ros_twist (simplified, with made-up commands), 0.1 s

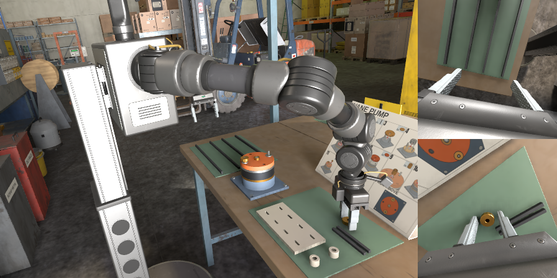R 466 -557 16, 0 0 -100, -47 -89 0, 44. L 428 264 148, -2 -25 -97, -100 9 0, 110. Base. Camera -148 -1005 575, 39 85 -37, 89 -45 -11

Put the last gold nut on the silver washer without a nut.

right_twist: {linear: {x: 0.002, y: 0.001, z: -0.006}, angular: {x: 0.00, y: 0.00, z: 0.00}}
right_gripper: {position: 0.004}
left_twist: {linear: {x: 0.000, y: 0.000, z: 0.000}, angular: {x: 0.00, y: 0.00, z: 0.00}}
left_gripper: {position: 0.110}
cmd_vel: {linear: {x: 0.000, y: 0.000}, angular: {z: 0.00}}
